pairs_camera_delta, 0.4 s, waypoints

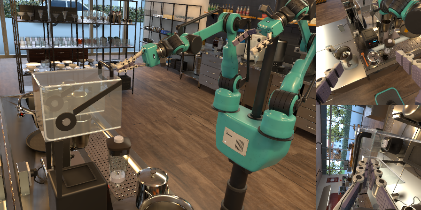R -142 -143 1047, -84 42 -35, 21 84 50, 3. L 326 -221 1063, -80 60 3, -29 -44 85, 116. Camera 1844, 8 -93 -36

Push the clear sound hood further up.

R: position x=-43 y=+29 z=-16 rotation rx=-3.6 ry=-2.5 rz=+5.7 grip=+3 | L: position x=-3 y=+1 z=-1
